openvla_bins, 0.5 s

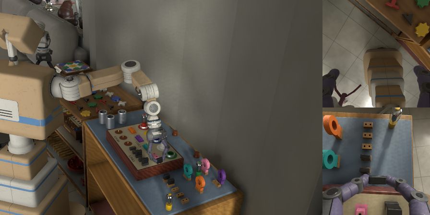R -7 231 1607, 14 98 13, -87 19 -46, 23, tips 0 -18 145, 0 21 146. L -676 -183 2066, -6 89 46, 97 16 -17, 126, tips 0 75 146, 0 -74 147. Base. Camera 1079, 6 -89 -46

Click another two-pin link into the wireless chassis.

74 95 162 128 128 130 17 128 128 128 128 128 128 128 128 128 128 128 128 255 128 128 128 128 128 128 128 128 128
